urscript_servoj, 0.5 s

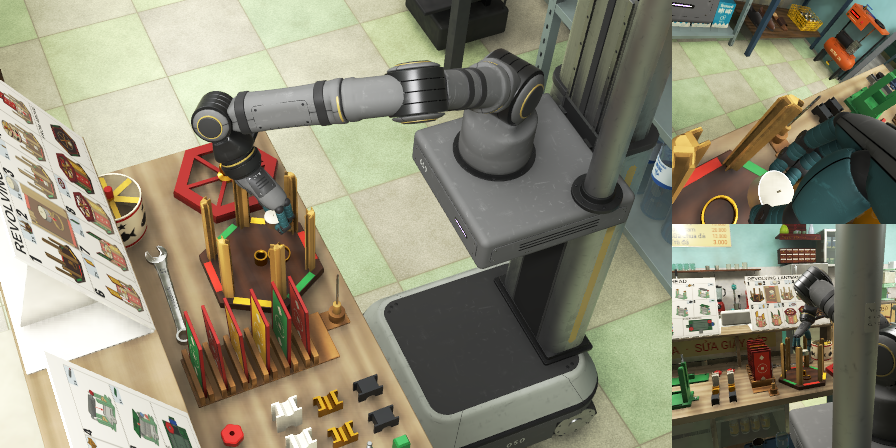R joints -27 55 -55 72 61 103 -135, 490 29 137, -10 -13 -99, -35 93 -9, 26, tips 13 18 104, 18 57 105, 3 58 105. Torso joints 537. Base. Camera 826 1087 1507, -24 -57 -78, -93 37 1
servoj([-0.4676, 0.9672, -0.9608, 1.2533, 1.0633, 1.7924, -2.3572])
rq_move(172)
set_thumb([0.013, 0.018, 0.104])
set_index([0.018, 0.057, 0.105])
set_middle([0.003, 0.058, 0.105])
set_torso([0.537])
set_base([0.000, 0.000, 0.0000])

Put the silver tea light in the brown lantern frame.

servoj([-0.4375, 1.1068, -0.8647, 1.2711, 1.0589, 1.6677, -2.5266])
rq_move(217)
set_thumb([0.013, 0.026, 0.103])
set_index([0.017, 0.052, 0.104])
set_middle([0.003, 0.055, 0.104])
set_base([0.000, 0.000, 0.0004])
